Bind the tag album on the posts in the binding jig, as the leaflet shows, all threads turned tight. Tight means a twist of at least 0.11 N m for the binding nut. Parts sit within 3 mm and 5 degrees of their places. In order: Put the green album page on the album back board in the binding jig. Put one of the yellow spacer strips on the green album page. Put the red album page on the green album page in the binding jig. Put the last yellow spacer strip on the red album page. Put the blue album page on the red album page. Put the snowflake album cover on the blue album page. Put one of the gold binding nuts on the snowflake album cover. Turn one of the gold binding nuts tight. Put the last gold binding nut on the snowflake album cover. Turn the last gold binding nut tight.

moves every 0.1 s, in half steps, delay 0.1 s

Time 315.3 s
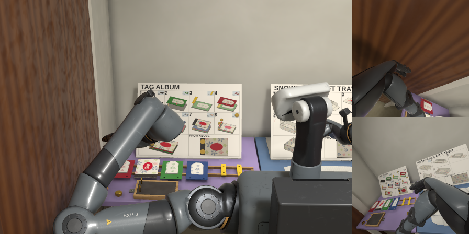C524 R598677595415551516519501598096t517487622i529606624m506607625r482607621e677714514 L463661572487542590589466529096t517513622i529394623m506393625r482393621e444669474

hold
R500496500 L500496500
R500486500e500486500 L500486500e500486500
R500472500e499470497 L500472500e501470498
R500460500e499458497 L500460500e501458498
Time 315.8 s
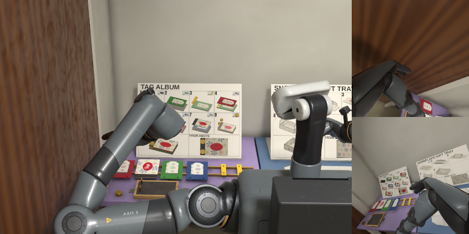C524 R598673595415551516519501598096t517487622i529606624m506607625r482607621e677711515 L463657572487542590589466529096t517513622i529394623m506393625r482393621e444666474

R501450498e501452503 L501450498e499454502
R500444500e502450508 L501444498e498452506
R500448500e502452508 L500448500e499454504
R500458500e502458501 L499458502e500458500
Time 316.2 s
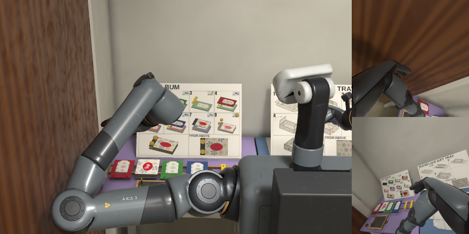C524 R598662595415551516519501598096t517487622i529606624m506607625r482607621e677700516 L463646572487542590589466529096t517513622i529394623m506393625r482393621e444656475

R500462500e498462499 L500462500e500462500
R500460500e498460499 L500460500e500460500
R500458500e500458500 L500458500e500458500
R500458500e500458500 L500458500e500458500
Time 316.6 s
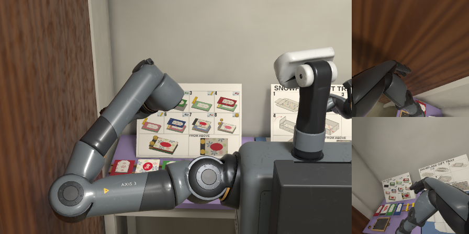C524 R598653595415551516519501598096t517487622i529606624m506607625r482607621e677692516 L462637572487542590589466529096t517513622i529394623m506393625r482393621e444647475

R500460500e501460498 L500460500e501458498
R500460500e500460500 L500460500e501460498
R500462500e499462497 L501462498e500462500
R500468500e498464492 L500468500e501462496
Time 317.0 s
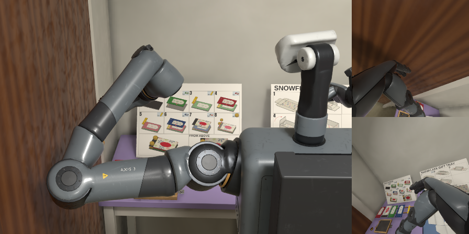C524 R598644595415551516519501598096t517487622i529606624m506607625r482607621e677683516 L463629572487542590589466529096t517513622i529394623m506393625r482393621e444638475

R500484500e500478490 L500484500e502474494
hold
hold
hold
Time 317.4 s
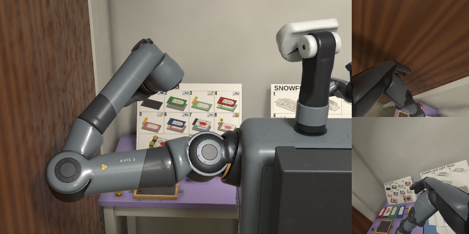C524 R598643595415551516519501598096t517487622i529606624m506607625r482607621e677680514 L463627572487542590589466529096t517513622i529394623m506393625r482393621e444635474

hold
R501498498
R501498498 B503500495
B513500481
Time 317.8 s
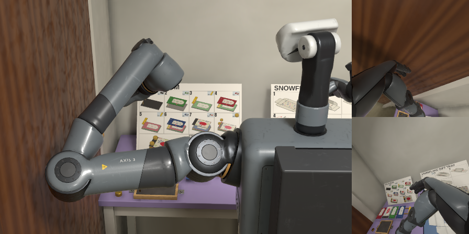C524 R599642595415551517520501598096t517487622i529606624m506607625r482607621e677680514 L463626572488542590590466528096t517513622i529394623m506393625r482393621e444635475

L502500504 B526499462
R505504511 B536498448
L506502519 B539498444
B536498450
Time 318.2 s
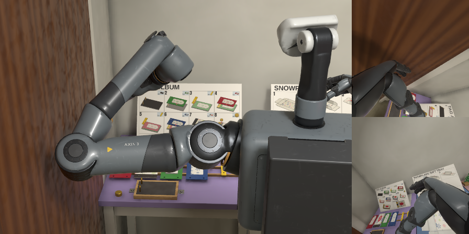C524 R617643604419551528533501594096t517487622i529606623m506607625r482607621e684680513 L479627601500542591593466516096t517513622i529394623m506393625r482393621e447635506

B526499463
B513500483
R492492487 L491496482
hold
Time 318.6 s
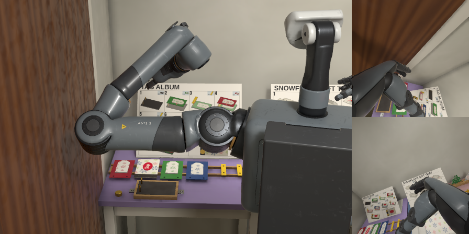C524 R627643608420550534539501592096t517487622i529606623m506607625r482607621e687680512 L489626614506542591594466509096t517513622i529394623m506393625r482393621e450635522

hold
hold
hold
hold
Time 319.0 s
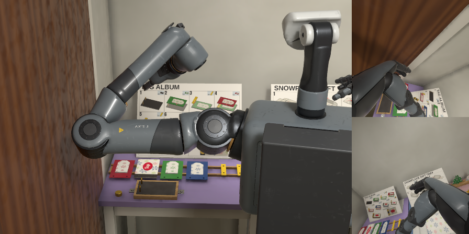C524 R626643608420551533539501592096t517487622i529606623m506607625r482607621e686680512 L488627613506542591593466510096t517513622i529394623m506393625r482393621e450635520

hold
hold
hold
hold
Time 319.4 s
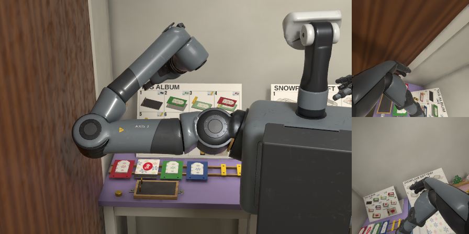C524 R626642607421551533539501592096t517487622i529606623m506607625r482607621e686680512 L488626613506542591593466510096t517513622i529394623m506393625r482393621e450635521

hold
Lr501516502
Lr504543493
Lr505563466
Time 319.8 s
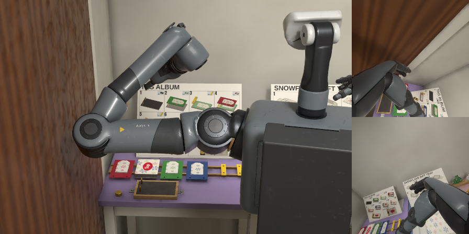C524 R626642607421551533539501592096t517487622i529606623m506607625r482607621e687680512 L488626613506542591593466509096t517513622i529394623m506393625r484410622e450635521

Lr503550448
hold
hold
Lr500501493
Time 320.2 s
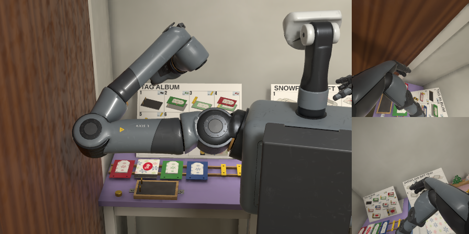C524 R626642608421551533539501592096t517487622i529606623m506607625r482607621e687680512 L488626613506542591593466510096t517513622i529394623m506393625r487460571e450635521

Lr500500495
hold
L501504503
L501508506499500497500
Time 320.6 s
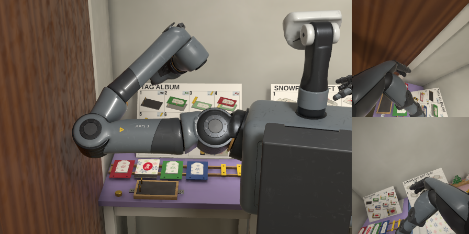C524 R626642607421551533539501592096t517487622i529606623m506607625r482607621e687680512 L488627613506542591593466510096t517513622i529394623m506393625r487460567e450635521

L502510508498500496500e499508509
L502514511498500496500e499510512
L503520514496500495500e500512514
L503524517496500492500e500512514
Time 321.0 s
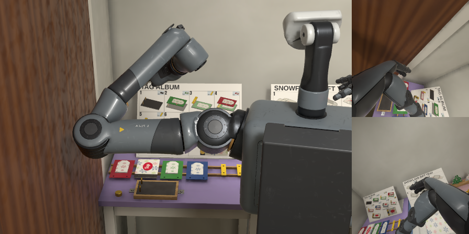C524 R626642607421551533539501592096t517487622i529606623m506607625r482607621e686680512 L489630615507543590592463510096t517513622i529394623m506393625r487460567e450637523

L506528519496502492500e502514516
L509532523496502492500e503518521
L510536524496502492500e503520521
L512540525494502491500e505518525
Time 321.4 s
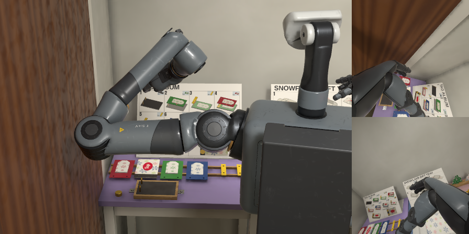C524 R626642607421551533539501592096t517487622i529606623m506607625r482607621e686680512 L491637620511546588590458511096t517513622i529394623m506393625r487460567e450640527

L515544527491502492500e504516529
L520546528491502492500e506514533
L523550530491502492500e505516532
L527556531491504492500e508522534
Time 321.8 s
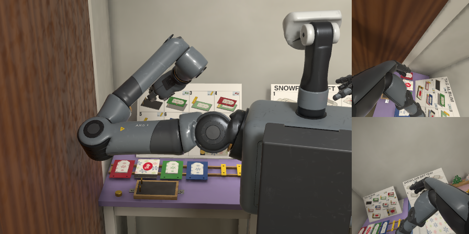C524 R626642607421551533539501592096t517487622i529606623m506607625r482607621e687680512 L495648626515551585587453512096t517513622i529394623m506393625r487460567e451643534

L530558530490504493500e509520537
L533560530489504495500e511518541
L539562529489506498500e512516542
L540562527489506498500e513514541
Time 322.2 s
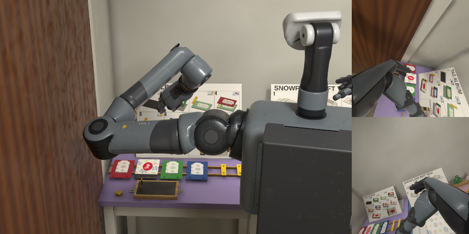C524 R626642608421551533539501592096t517487622i529606623m506607625r482607621e687680512 L503661632520556580586451513096t517513622i529394623m506393625r487460567e454647543

L542564524489506498500e517510543
L543566522490506500500e515510542
L544566520491506503500e517508546
L543566519489506505500e519504547
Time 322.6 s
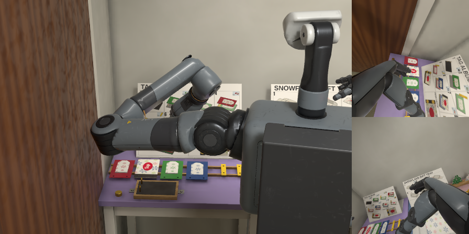C524 R626642607421551533539501592096t517487622i529606623m506607625r482607621e687680512 L512676637523562575587452514096t517513622i529394623m506393625r487460567e457649552

L539566514488506507500e518500544
L537566510490508508500e519498540
L533562508493508510500e519492540
L526560508494506513500e521492541
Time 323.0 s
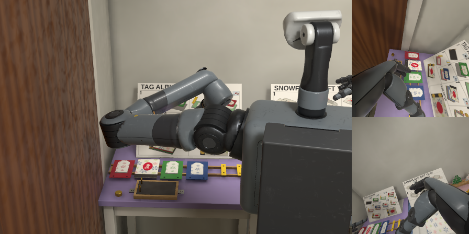C524 R626642608421551533539501592096t517487622i529606623m506607625r482607621e687680512 L520690640522569569590459512096t517513622i529394623m506393625r487460567e462649562

L520558506493506514500e521486541
L515558506494506515500e520484538
L508552503496506517500e520480535
L501548503495506518500e519482532
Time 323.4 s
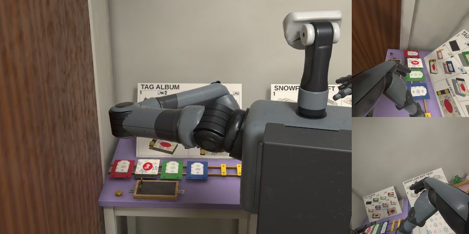C524 R626642608421551533539501592096t517487622i529606623m506607625r482607621e687680512 L524703641516574566595471509096t517513622i529394623m506393625r487460567e466646570

L493544503496506519500e519482530
L488540504499506519500e518480527
L482536505501504520500e515480525
L475530505501504520500e518476524
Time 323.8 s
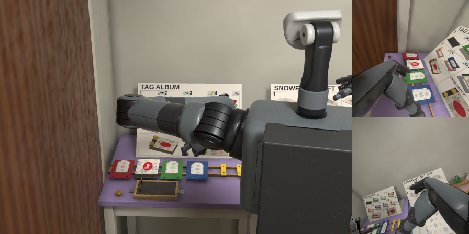C524 R626642607421551533539501592096t517487622i529606623m506607625r482607621e686680512 L521712642508576565599485506096t517513622i529394623m506393625r487460567e470642576

L472526505501504520500e516472523
L468520507501502520500e514478519
L467516506502502518500e513480516
L464512507502502518500e512476515
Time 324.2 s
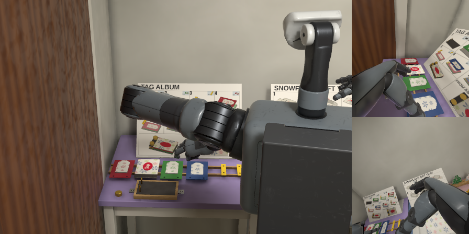C524 R626642608421551533539501592096t517487622i529606623m506607625r482607621e687680512 L514717643498575566600500503096t517513622i529394623m506393625r487460567e473637580

L463508509503502517500e509480511
L463504509503502517500e508480510
L465502505503500514500e508480510
L468500505501500513500e509482508
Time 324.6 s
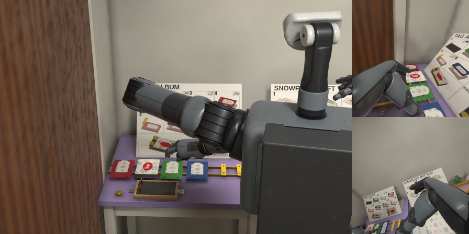C524 R626642608421551533539501592096t517487622i529606623m506607625r482607621e687680512 L506718645491573568599511502096t517513622i529394623m506393625r487460567e475632583

L471498507502502511500e505486506
L474498506503502509500e505490506
L478498504502500508500e505488503
L483498503502500508500e503492502
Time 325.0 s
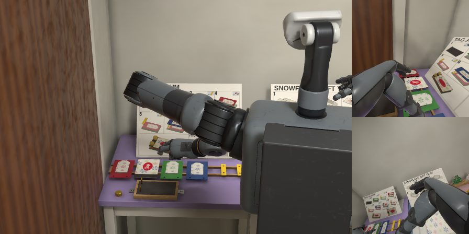C524 R626642607421551533539501592096t517487622i529606623m506607625r482607621e687680512 L500717646486571569598519501096t517513622i529394623m506393625r487460567e477629584

L487496501e502494501
L493498500e502494501
hold
L500500500
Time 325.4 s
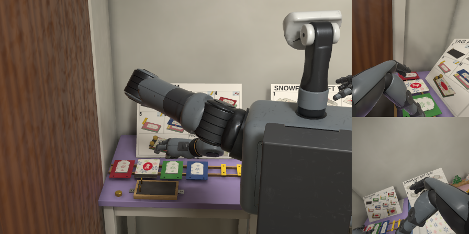C524 R626642607421551533539501592096t517487622i529606623m506607625r482607621e686680512 L498717647484570569598521501096t517513622i529394623m506393625r487460567e477628584

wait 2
L495498521t500498501i500501501m500502500
L490498544497500501500t500493502i499507501m500507500
L487500559500498500500t500489502i499511501m500512500
L486504563497498498500i499507501m500512500
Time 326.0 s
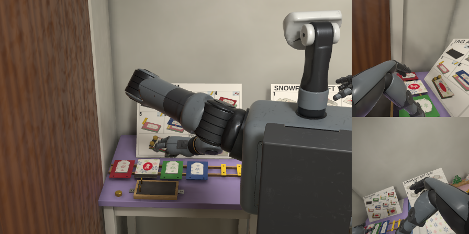C524 R626642607421551533539501592096t517487622i529606623m506607625r482607621e686680512 L496717653484571569598521501095t517509623i529399624m506397625r487460567e478629585

L490520546468500493500i499505500m500505500
L496534524440500488500t500497500i500504500m500504500
L499538512428500485500t500497500
L499540509426500481500
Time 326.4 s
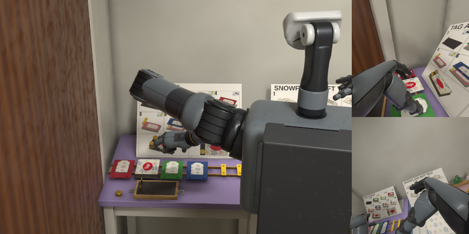C524 R626642607421551533539501592096t517487622i529606623m506607625r482607621e687680512 L495723661487588545599516497078t517501624i528407625m506406625r487460567e481630588

L499542509435502482500t500498500i500501500m500502500
L499540509449502487500t500492501i500505501m500505500r500500498
L499536504470502494500t500501500i500501500m500501500r500499500
L500532500488500497500t500495500i500503500m500503500r500500499
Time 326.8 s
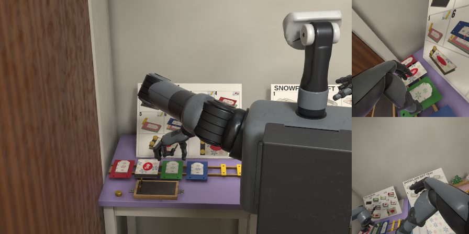C524 R626642608421551533539501592096t517487622i529606623m506607625r482607621e687680512 L495732661497600503600503493070t517496624i528410625m506410625r487460566e488637592

L499518497t500503499i500498499m500498500r500500501
Lm500498500
hold
Li500499500
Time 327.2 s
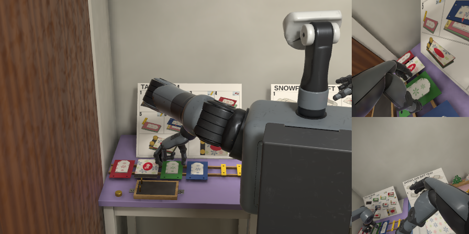C524 R626642607421551533539501592096t517487622i529606623m506607625r482607621e687680512 L495736661498600500600502493072t517498624i528409624m506409625r487460566e489639592

hold
hold
L500506500499500502500
L499512497
L499516497
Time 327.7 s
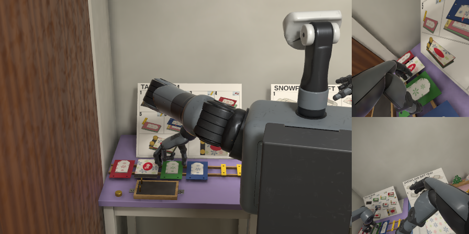C524 R626642607421551533539501592096t517487622i529606623m506607625r482607621e686680512 L495737660497600500600503493074t517498624i528408624m506408625r487460566e490639592

L499516497
L499516497
L501514498
L500510500
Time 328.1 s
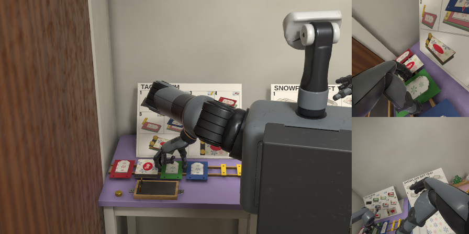C524 R626642607421551533539501592096t517487622i529606623m506607625r482607621e686680512 L495740660497600500600503493074t517498624i528408624m506408625r487460566e491641593

L500508500
Lt500499500
hold
hold
L503500499t500501500i500496500m500496500
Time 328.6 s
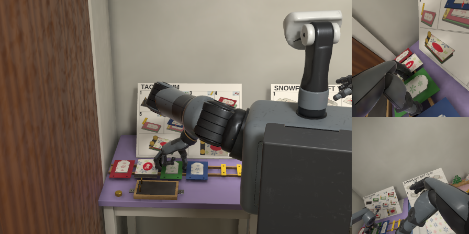C524 R626642607420551533539501592096t517487622i529606623m506607625r482607621e686680512 L495741660497600500600503493075t517500623i528408624m506408624r487460566e491642593

L507498500m500495500
L510498500t500502500i500496500
L512498501i500499500m500498500
L512500501i500501500m500501500
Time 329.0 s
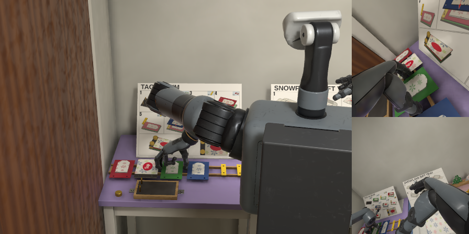C524 R626642608421551533539501592096t517487622i529606623m506607625r482607621e686680512 L497741660497600500600503493081t517501623i528404625m506403624r487460566e491642593

L510500500
L506500499
hold
hold
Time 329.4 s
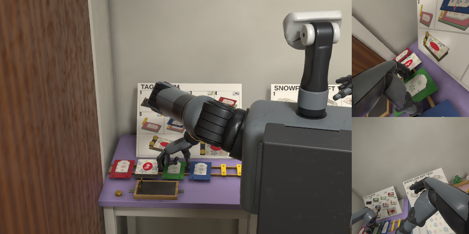C524 R626642608421551533539501592096t517487622i529606623m506607625r482607621e686680512 L498741660497600500600503493081t517502623i528405624m506404624r487460566e492642593

L500498500t500502500i500498500m500498500
L498496499i500497500
L496498499i500498500
L491500499
L493504500
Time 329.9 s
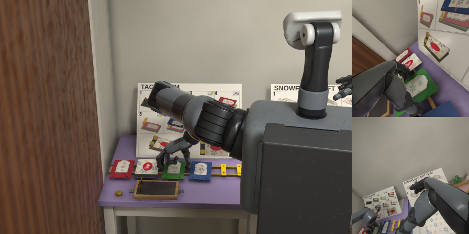C524 R626642608420551533539501592096t517487622i529606623m506607625r482607621e686680512 L497740660497600500600503493085t517504623i528402624m506403624r487460566e491641593

L496508499
L500508500
L500506500
hold
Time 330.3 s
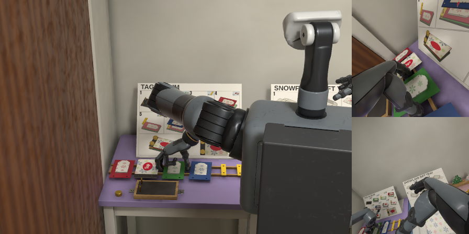C524 R626642608421551533539501592096t517487622i529606623m506607625r482607621e686680512 L497742660497600500600503493085t517504623i528403624m506403624r487460566e492642593

L500502500
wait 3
Lt500493500i499506500m500505500
hold
Li499506500m500505500
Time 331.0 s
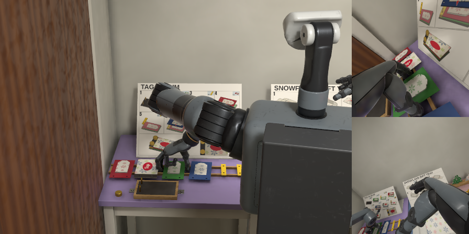C524 R626642607421551533539501592096t517487622i529606623m506607625r482607621e686680512 L497742660497600500600503493079t517501623i528405625m506405624r487460566e492643593

Li500501500m500501500
Lt501493501i500503501m500502500r500500499
Lt501490501i500504501m500503500r500500497
Lm500504500
Lt500490501i500506500m500505500r500500497
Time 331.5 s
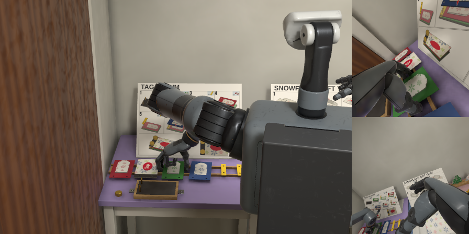C524 R626642608420551533539501592096t517487622i529606623m506607625r482607621e686680512 L497742660497600500600503493076t517499623i528407625m506406624r487460564e492643593

Lr500500497
hold
Lr500500497
hold
Lr500500497
L500490500t501486501i500507501m500506500r500499498
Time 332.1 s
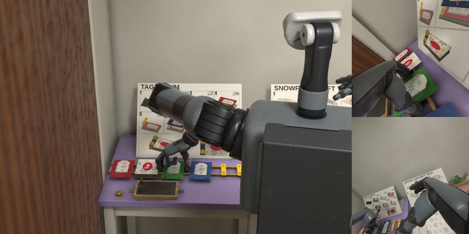C524 R626642608421551533539501592096t517487622i529606623m506607625r482607621e686680512 L497742660497600500600503493076t516499623i528407624m506406624r487460560e492643593

L500470500500502500500t501484501i499508501m500507500r500499498
L499456497501512498500
L497452491500526500500t501485500r500499499
L492460480500540500500
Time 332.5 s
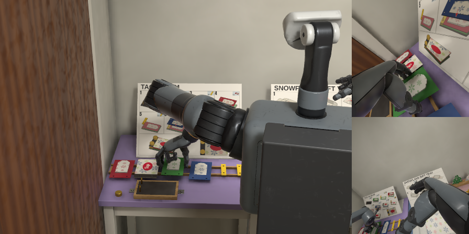C524 R626642608420551533539501592096t517487622i529606623m506607625r482607621e686680512 L496735660497600501599503487075t516498624i528407625m506406625r487459558e487636591

L487474469500550500500r500499499
L483486462500556500500
L483494462500556500500
L483500462500556500500
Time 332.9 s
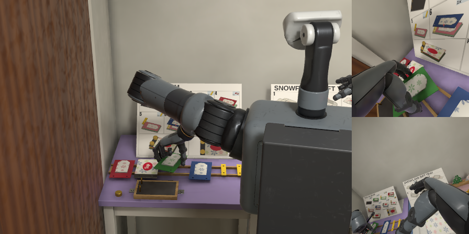C524 R626642607420551533539501592096t517487622i529606623m506607625r482607621e686680512 L494730653498600501587503451075t516498624i528407625m506406625r486458557e474627581

L484500463500556500500
L484500463500556500500
L484500463500556500500
L483500462500556500500
